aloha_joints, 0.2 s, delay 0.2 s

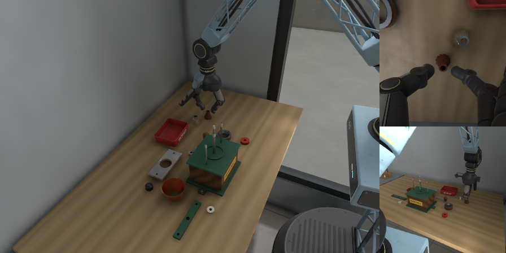R joints 13 39 -3 104 3 37 -11, 698 -173 59, 0 0 -100, 99 -13 0, 30, tips 0 -27 176, 30 116 165, 0 25 178, -30 117 163. Torso joints 481. Camera 366 763 767, 32 -70 -63, -93 -37 -6
[0.221, 0.688, -0.058, 1.813, 0.060, 0.638, -0.184, 0.19, 0.000, -0.027, 0.176, 0.030, 0.116, 0.165, 0.000, 0.025, 0.178, -0.030, 0.117, 0.163, 0.481]

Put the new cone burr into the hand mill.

[0.138, 0.698, -0.093, 1.745, 0.092, 0.697, -0.027, 0.20, 0.000, -0.028, 0.176, 0.030, 0.123, 0.158, 0.000, 0.026, 0.178, -0.030, 0.125, 0.157, 0.481]
